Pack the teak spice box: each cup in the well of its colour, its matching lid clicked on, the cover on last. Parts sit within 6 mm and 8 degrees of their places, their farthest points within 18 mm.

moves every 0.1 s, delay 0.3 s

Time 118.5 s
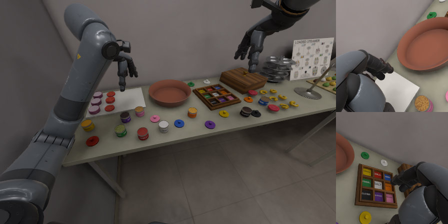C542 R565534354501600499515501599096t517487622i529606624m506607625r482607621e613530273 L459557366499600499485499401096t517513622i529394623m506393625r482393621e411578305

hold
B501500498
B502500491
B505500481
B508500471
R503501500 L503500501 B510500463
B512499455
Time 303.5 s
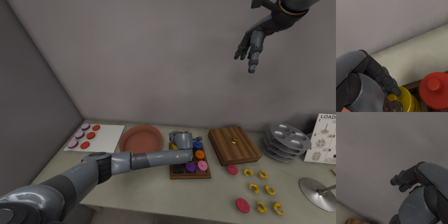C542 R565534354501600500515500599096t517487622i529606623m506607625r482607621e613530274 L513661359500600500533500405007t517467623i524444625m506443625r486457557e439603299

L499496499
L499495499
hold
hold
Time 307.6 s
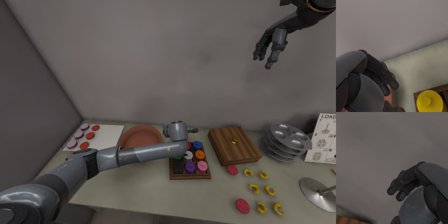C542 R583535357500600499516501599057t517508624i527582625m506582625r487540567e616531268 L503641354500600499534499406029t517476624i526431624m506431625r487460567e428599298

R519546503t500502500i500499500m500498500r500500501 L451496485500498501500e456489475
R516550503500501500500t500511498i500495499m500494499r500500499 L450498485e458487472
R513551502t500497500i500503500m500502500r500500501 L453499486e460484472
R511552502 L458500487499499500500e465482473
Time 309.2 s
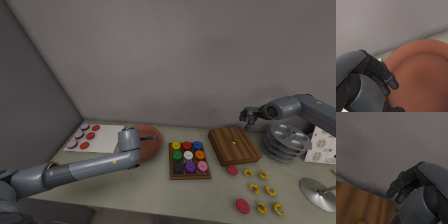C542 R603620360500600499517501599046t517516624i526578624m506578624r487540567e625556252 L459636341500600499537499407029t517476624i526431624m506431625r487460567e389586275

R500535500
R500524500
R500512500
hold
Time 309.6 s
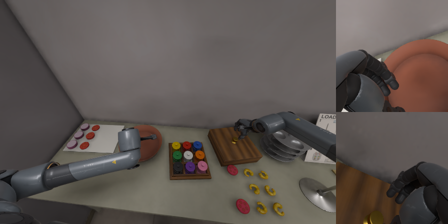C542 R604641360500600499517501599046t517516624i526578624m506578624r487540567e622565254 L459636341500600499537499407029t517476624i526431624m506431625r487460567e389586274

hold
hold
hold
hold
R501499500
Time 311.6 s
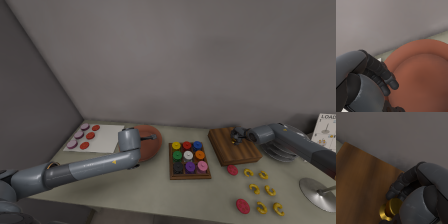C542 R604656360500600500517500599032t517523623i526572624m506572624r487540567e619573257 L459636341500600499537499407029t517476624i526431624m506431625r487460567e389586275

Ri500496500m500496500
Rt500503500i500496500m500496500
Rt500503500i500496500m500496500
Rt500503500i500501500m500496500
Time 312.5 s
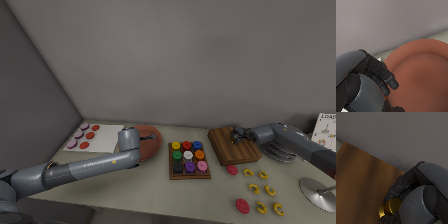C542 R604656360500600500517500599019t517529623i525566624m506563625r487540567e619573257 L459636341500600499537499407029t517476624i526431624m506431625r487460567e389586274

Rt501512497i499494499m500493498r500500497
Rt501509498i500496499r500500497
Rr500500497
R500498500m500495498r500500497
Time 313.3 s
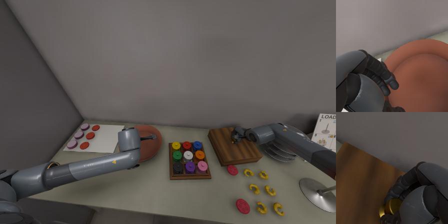C542 R604656360500600500517500599015t517531623i525563625m506562624r487540561e619573257 L459636341500600499537499407029t517476624i526431624m506431625r487460567e389586274

R486469498t501514495
R477465497r500501499
R470466495500501500500
R469467494t501513496r500501499
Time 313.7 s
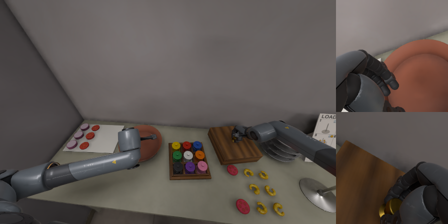C542 R603651360500600499517501599015t517531623i525563625m506562624r487541558e620571256 L459636341500600499537499407029t517476624i526431624m506431625r487460567e388586274

R469470491500501500500
R466475489500501500500
R461481488500501500500
R457487487500502500500
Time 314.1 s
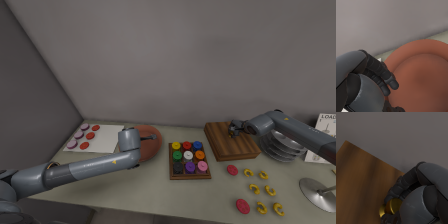C542 R591637358500600500518500598014t517532622i525563624m506562624r487542557e622565255 L459636341500600499537499407029t517476624i526431624m506431625r487460567e389586274

R455492486
R455496486499502500500
R455497486
R454498486500502500500e487517517
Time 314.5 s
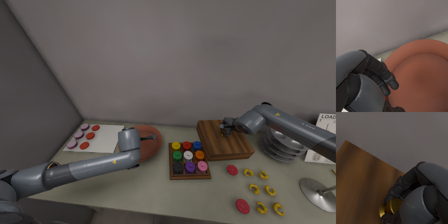C542 R575630353501600500520500598014t517532622i525563624m506562624r486542556e621564258 L459636341500600499537499407029t517476624i526431624m506431625r487460567e388586274

R455498486e484518519
R455498486500502500500e483515520
R457499487
R462500488500501500500
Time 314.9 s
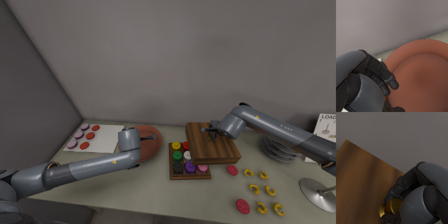C542 R556629347501600500523500597014t517532622i525563624m506562624r486542556e617569265 L459636341500600499537499407029t517476624i526431624m506431625r487460567e389586274

R468501489500501500500
R476503492
R484504494
R492501497
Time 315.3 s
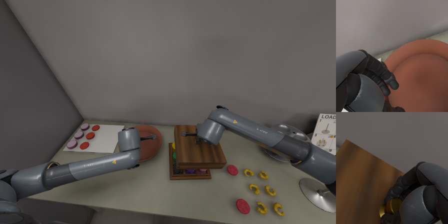C542 R538630342501600500526500597014t517532622i525563624m506562624r486542556e609575273 L459636341500600499537499407029t517476624i526431624m506431625r487460567e389586274

hold
hold
R500498499
hold
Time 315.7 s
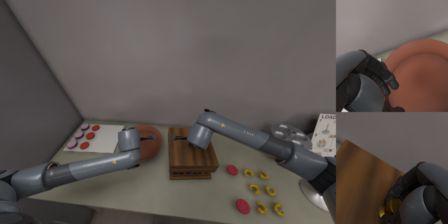C542 R530631340501600500526500597014t517532622i525563624m506562624r486542556e605578277 L459636341500600499537499407029t517476624i526431624m506431625r487460567e389586274

R500498499500501500500
R499502499501501499500
R499510499502500496500
R499517498502499495500
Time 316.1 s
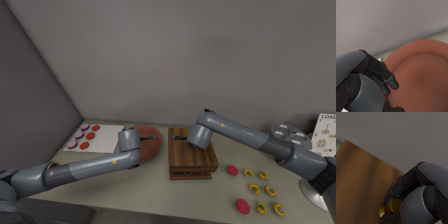C542 R530631340501600500526500597014t517532622i525563624m506562624r486542556e604578277 L459636341500600499537499407029t517476624i526431624m506431625r487460567e389586274

R499522498
R500524499500500499500
R501524500e496512496
R500521499
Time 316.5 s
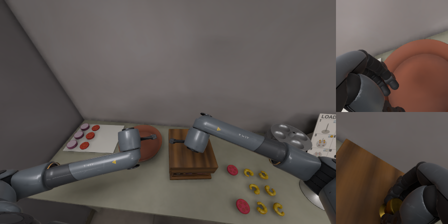C542 R530636340505600502526497596014t517532622i525563624m506562624r486542556e603579278 L459636341500600499537499407029t517476624i526431624m506431625r487460567e389586274

R500514499
R500508499
R500507499
R499506499
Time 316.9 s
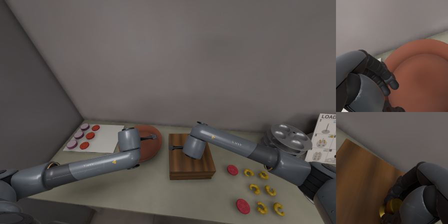C542 R530647339506600501526497596014t517532622i525562624m506562624r486542556e601584276 L459636341500600499537499407029t517476624i526431624m506431625r487460567e389586274

R499503500e499498503
R500503500t501506499i500496499m500496499e500496504
Rt500501500i500499500m500499500
Rt500499500i500501500m500501500
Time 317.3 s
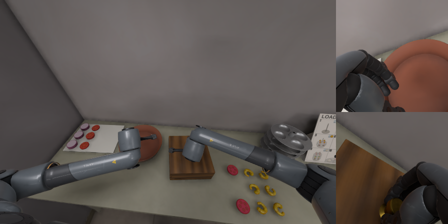C542 R530651339506600501526497596014t517532622i525562624m506562624r486542556e600585276 L459636341500600499537499407029t517476624i526431624m506431625r487460567e389586274

Rt500499500i500502500m500502500
Rt500498500i500502500m500503500
Rt500498500i500503500m500503500
Rt500490500i501509500m500510500r500499504
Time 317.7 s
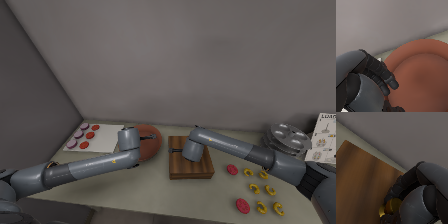C542 R530652340506600502526497596017t517530623i525564624m506563624r486542556e600584277 L459636341500600499537499407029t517476624i526431624m506431625r487460567e389586275

Rt500489500i501509500m500510500r500498506
Ri501507500r500498508
hold
Rt500498501r500500504
hold
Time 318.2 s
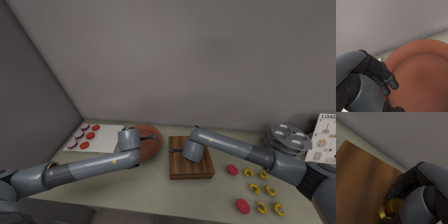C542 R530652340506600502526497596033t517523623i526572625m506572624r487541560e600584277 L459636341500600499537499407029t517476624i526431624m506431625r487460567e389586275

Rr500500502
hold
hold
R500492500t499499500
R500482500
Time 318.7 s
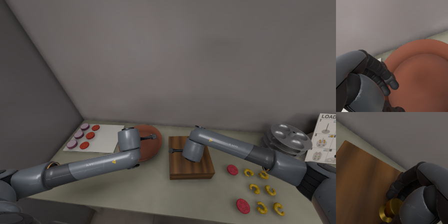C542 R530652340506600502526497596040t517519624i526575625m506575624r487540566e600584277 L459636341500600499537499407029t517476624i526431624m506431625r487460567e389586275

R498472501
R496467501t500497500i500503500m500502500
R491464504500501500500t501492500i501509500m500508500
R488464506t501487500i501513500m500513500
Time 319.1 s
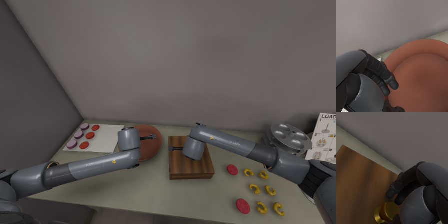C542 R530647340506600502526497596040t516518624i526575625m506575624r487540567e601582278 L459636341500600499537499407029t517476624i526431624m506431625r487460567e389586275

R492466503500501500500t500484500i502516500m500517500e496491508
R501468498499502501500t500487500i501512500e503491502
R513469492499504501500e511488496
R522470487500505501500e518486490
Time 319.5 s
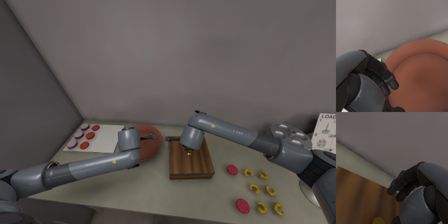C542 R526631341506600502527497596060t517509624i527585625m506585625r487540567e600577282 L459636341500600499537499407029t517476624i526431624m506431625r487460567e389586275

R531476482500507502500e524487481
R536485479499508502500
R537493478499508502500
R535498478499508502500
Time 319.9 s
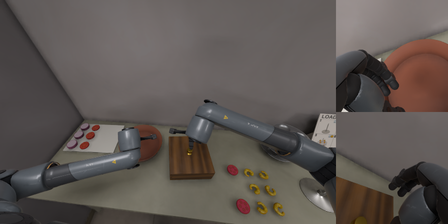C542 R532618337504600501533497594080t517498624i528595625m506595625r487540567e604572280 L459636341500600499537499407029t517476624i526431624m506431625r487460567e389586275

R528500482499507501500
R519500488499505501500
R510500495
hold
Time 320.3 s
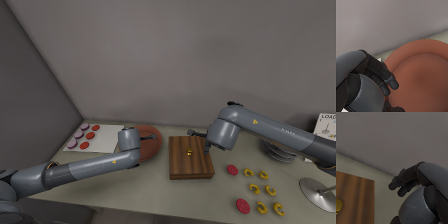C542 R548615328501600500545500589080t517498624i528595625m506595625r487540567e616567268 L459636341500600499537499407029t517476624i526431624m506431625r487460567e389586275

hold
hold
hold
hold
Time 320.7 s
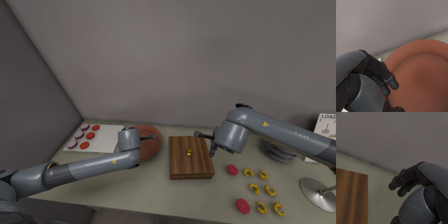C542 R552615326500600499547501588080t517498624i528595625m506595625r487540567e620564262 L459636341500600499537499407029t517476624i526431624m506431625r487460567e389586275

R500501499
hold
hold
hold
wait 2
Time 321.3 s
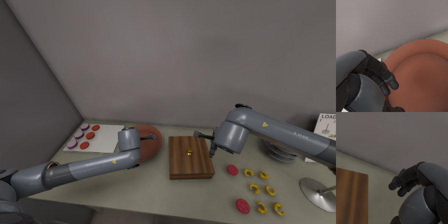C542 R551616325500600499547501588080t517498624i528595625m506595625r487540567e620564263 L459636341500600499537499407029t517476624i526431624m506431625r487460567e389586275

hold
hold
hold
hold
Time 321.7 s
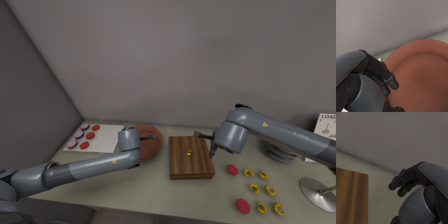C542 R551616325500600499547501588080t517498624i528595625m506595625r487540567e620564262 L459636341500600499537499407029t517476624i526431624m506431625r487460567e389586275

hold
hold
hold
hold
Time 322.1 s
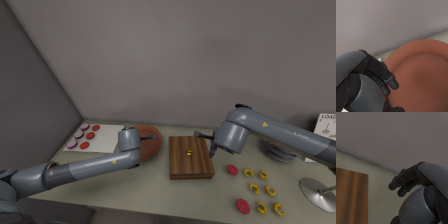C542 R551616325500600499547501588080t517498624i528595625m506595625r487540567e620564262 L459636341500600499537499407029t517476624i526431624m506431625r487460567e389586275

done
